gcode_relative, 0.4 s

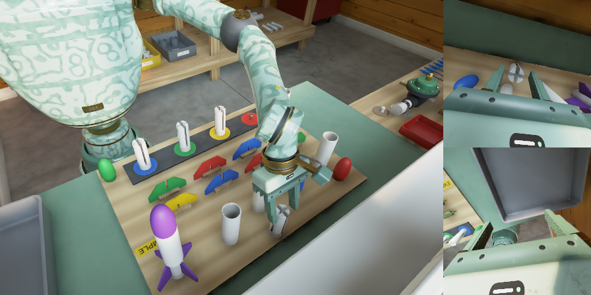R 478 -254 249, 0 0 -100, 0 -100 0, 110. L 689 324 114, 29 5 -96, 14 -99 -1, 51. Base. Camera 910 68 620, -63 30 -71, 43 90 1

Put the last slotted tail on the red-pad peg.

T2 G91 G1 X0.0 Y0.2 Z-31.4
